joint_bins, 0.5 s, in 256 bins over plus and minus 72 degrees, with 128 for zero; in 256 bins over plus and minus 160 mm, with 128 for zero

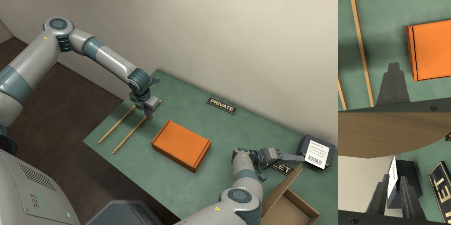R joints 69 21 -121 50 8 -70 41, 869 -440 89, 71 -67 -21, -15 14 -98, 23. L joints 95 34 -115 110 86 -68 -92, 555 161 158, 0 0 -100, 21 -98 0, 0. Torso joints 815. Base. Camera 302 -337 946, 35 47 -81, 72 -69 -9

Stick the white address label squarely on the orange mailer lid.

123 122 130 104 128 144 126 45 128 128 128 128 128 128 128 0 128 128 128 128
